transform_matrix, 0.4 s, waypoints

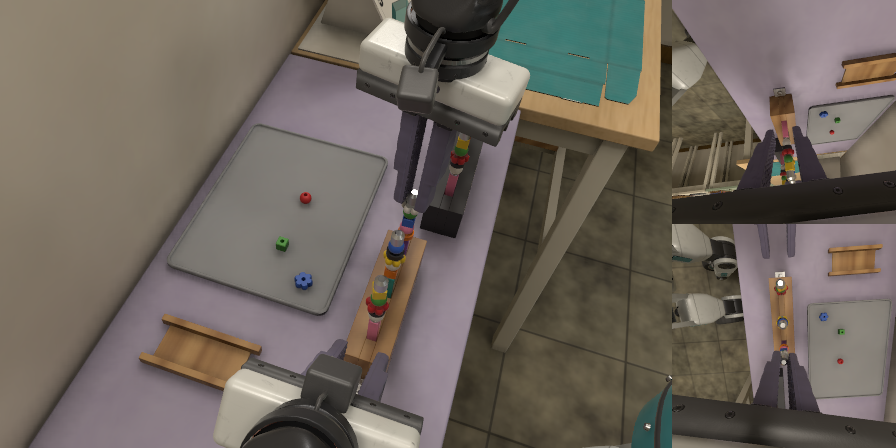R 371 -243 162, 1 0 -100, 96 -27 1, 12. L 383 -72 111, -5 -70 -71, 100 -7 -1, 28. Base. Camera 355 151 605, 14 -59 -79, -96 -27 3
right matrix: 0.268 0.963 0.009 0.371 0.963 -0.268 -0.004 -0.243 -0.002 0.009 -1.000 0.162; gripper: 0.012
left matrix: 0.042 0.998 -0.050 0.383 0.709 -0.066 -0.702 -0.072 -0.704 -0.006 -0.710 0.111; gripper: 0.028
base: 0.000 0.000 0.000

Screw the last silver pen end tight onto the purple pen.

right matrix: 0.917 0.399 0.005 0.370 0.399 -0.917 0.000 -0.243 0.004 0.002 -1.000 0.160; gripper: 0.000
left matrix: 0.042 0.998 -0.051 0.384 0.709 -0.066 -0.702 -0.072 -0.704 -0.006 -0.710 0.111
